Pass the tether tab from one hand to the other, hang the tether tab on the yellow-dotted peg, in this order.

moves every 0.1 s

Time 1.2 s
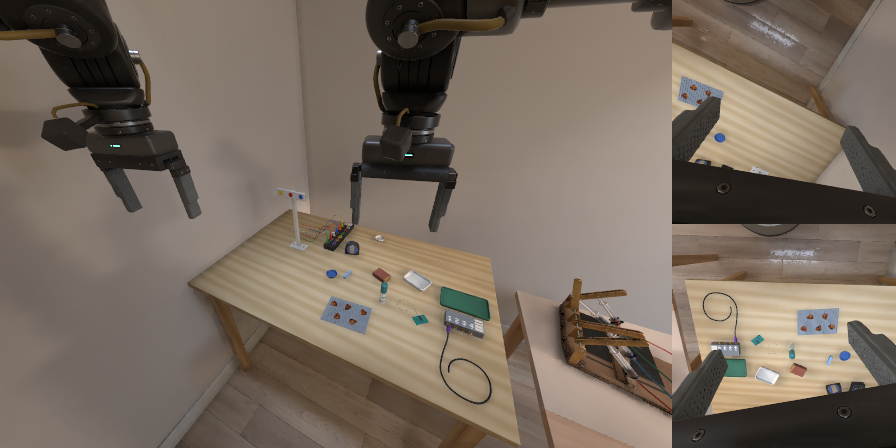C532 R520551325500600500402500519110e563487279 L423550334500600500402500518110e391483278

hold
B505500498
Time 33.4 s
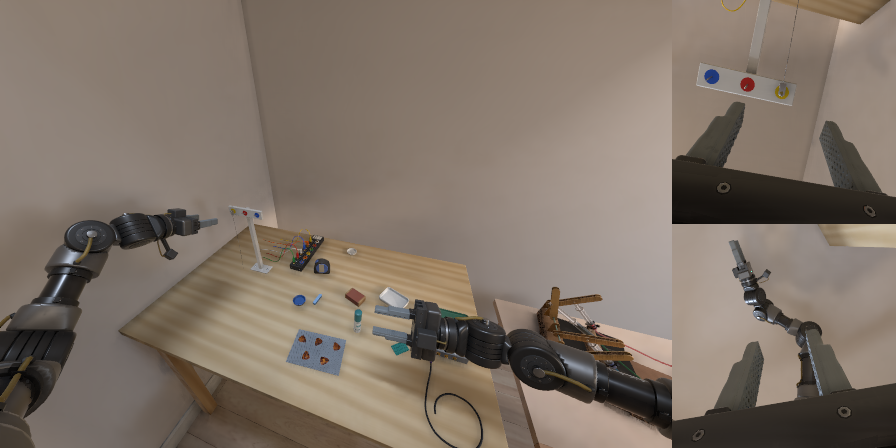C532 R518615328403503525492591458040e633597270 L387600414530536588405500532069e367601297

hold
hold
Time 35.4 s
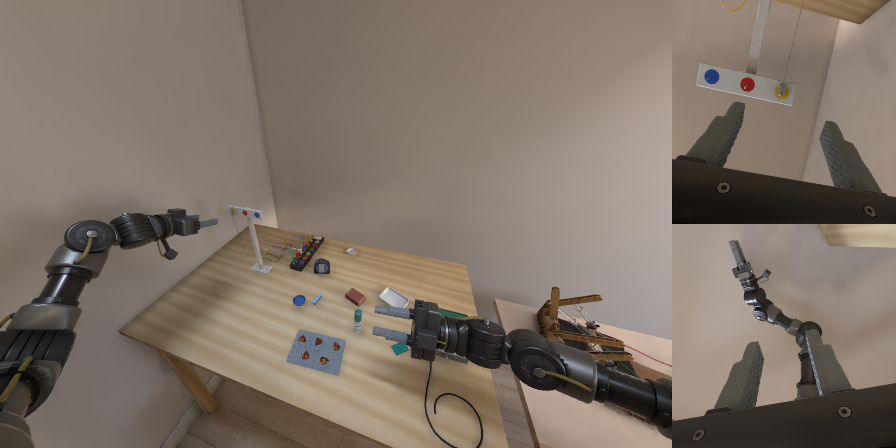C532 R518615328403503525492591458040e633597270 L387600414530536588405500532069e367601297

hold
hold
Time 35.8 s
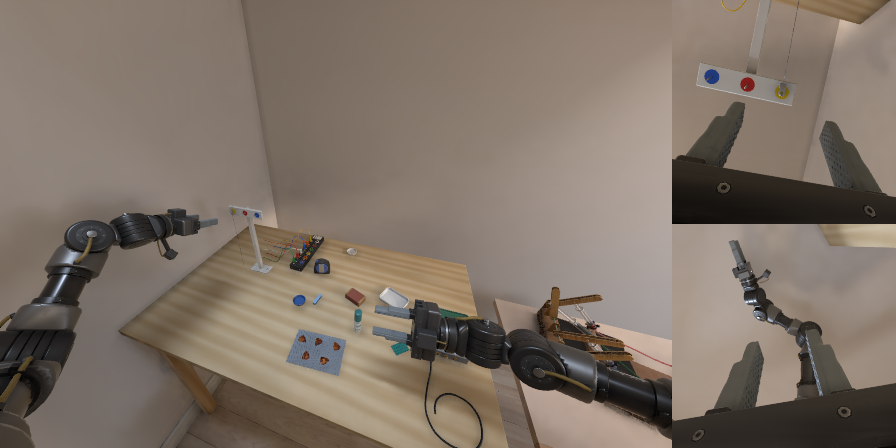C532 R518615328403503525492591458040e633597270 L387600414530536588405500532069e367601297

hold
hold
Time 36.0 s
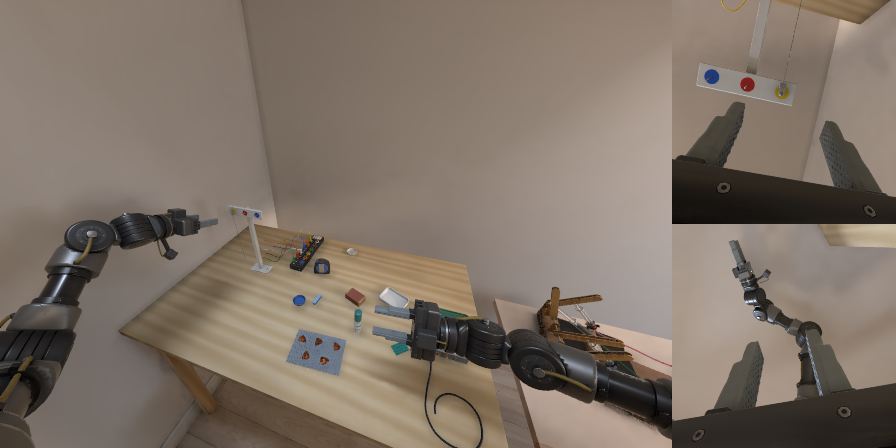C532 R518615328403503525492591458040e633597270 L387600414530536588405500532069e367601297

hold
hold
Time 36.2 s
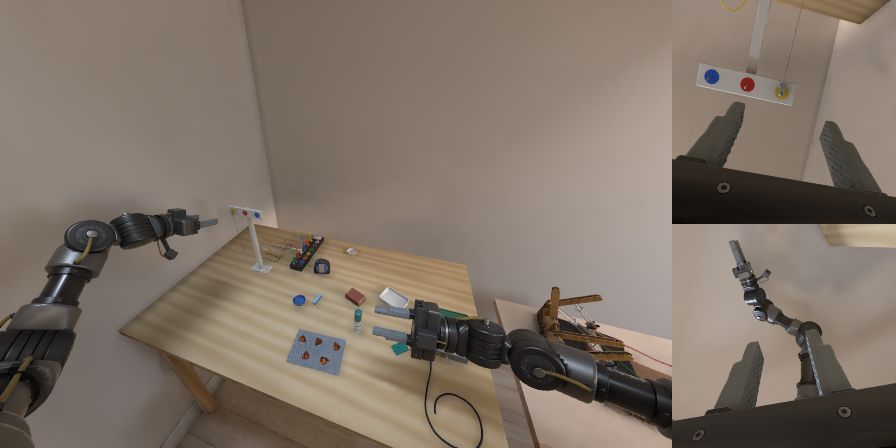C532 R518615328403503525492591458040e633597270 L387600414530536588405500532069e367601297

hold
hold
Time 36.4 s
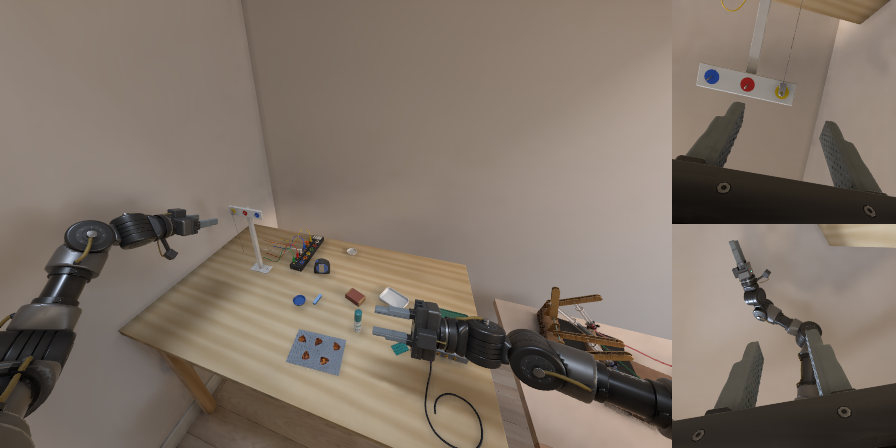C532 R518615328403503525492591458040e633597270 L387600414530536588405500532069e367601297

done
